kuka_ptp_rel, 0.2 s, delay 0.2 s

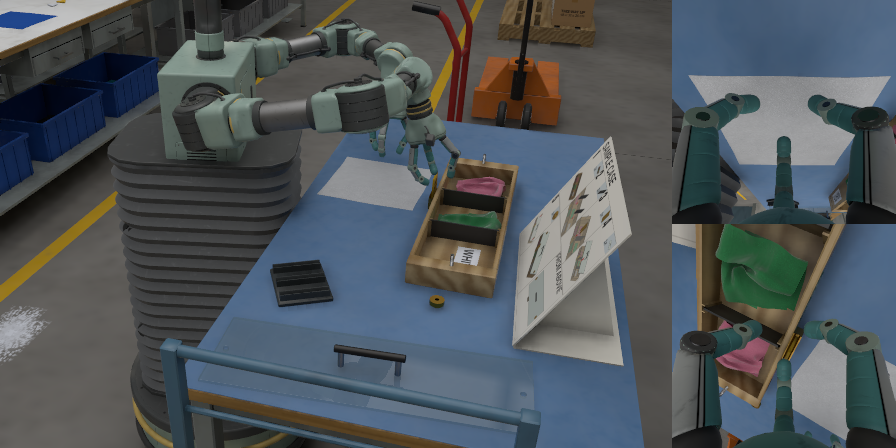R joints 105 21 -100 98 -126 100 69, 561 -79 109, 31 -8 -95, -87 39 -31, 52, tips 0 -35 146, 28 16 146, -29 17 146. L joints 92 47 -90 112 -113 101 47, 447 188 54, -6 -16 -98, 97 24 -9, 58, tips 0 37 147, 32 -19 146, -32 -18 147. Torso joints 266. Base. Camera 405 -1612 831, -4 87 -49, 100 6 1

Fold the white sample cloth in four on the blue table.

R: PTP_REL {A1 -5.26, A2 -0.14, A3 4.28, A4 5.74, A5 0.19, A6 -0.50, A7 12.24}
R: GRIP(57.2)
L: PTP_REL {A1 -0.87, A2 -0.22, A3 -0.23, A4 -0.16, A5 -0.55, A6 -0.76, A7 0.34}
L: GRIP(57.6)
